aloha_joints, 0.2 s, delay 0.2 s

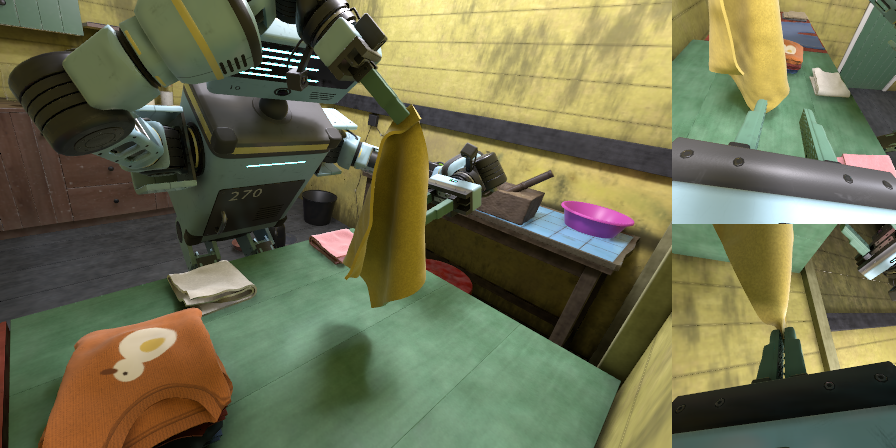R joints 148 31 -68 91 86 -79 -148, 601 -79 1171, 64 43 -64, -56 83 1, 4. L joints 110 41 -58 89 133 -67 -60, 562 85 981, -10 -93 -34, -99 14 -8, 40. Torso joints 270. Base. Camera 888 -439 1203, -66 63 -41, 65 75 12
[1.912, 0.712, -1.004, 1.547, 2.316, -1.172, -1.055, 0.36, 2.585, 0.542, -1.183, 1.587, 1.499, -1.381, -2.589, 0.04, 0.270, 0.000, 0.000, 0.000]

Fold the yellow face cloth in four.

[1.914, 0.700, -1.003, 1.536, 2.314, -1.177, -1.065, 0.36, 2.548, 0.535, -1.136, 1.527, 1.582, -1.360, -2.772, 0.04, 0.270, 0.000, 0.000, 0.000]
